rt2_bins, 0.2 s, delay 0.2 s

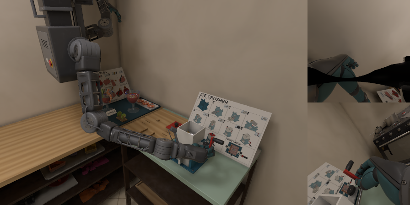R 346 -760 1015, 94 11 -33, 12 -99 1, 3, tips 18 47 122, 25 65 127, 11 65 129, -10 43 55. L 532 391 1543, 0 0 -100, -100 0 0, 96, tips 15 12 123, 21 -106 124, 4 -106 125, -13 -107 122. Base. Camera -262 -1113 1551, 57 70 -42, 77 -63 0

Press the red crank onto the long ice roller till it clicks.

0 128 124 128 128 128 128 255 128 128 128 128 128 128 128 128 128 128 128 128 128 128 128 128 128 128 0 128 128 128 128 128 128 128 128 128 128 128 128 128 128 128
